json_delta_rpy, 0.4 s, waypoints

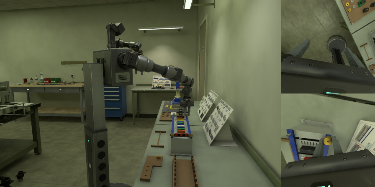R 632 -233 138, 0 0 -100, 94 -35 0, 26. L 520 362 478, 0 0 -100, 0 -100 0, 110. Base. Camera -685 -1577 605, 53 84 -15, 84 -53 -2

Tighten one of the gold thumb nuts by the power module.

{"right": {"position": {"x": 0.2, "y": 0.0, "z": -0.2}, "rotation": {"roll": -0.1, "pitch": 0.0, "yaw": -49.5}, "grip": 0.00}, "left": {"position": {"x": 0.2, "y": 0.0, "z": -0.1}}}
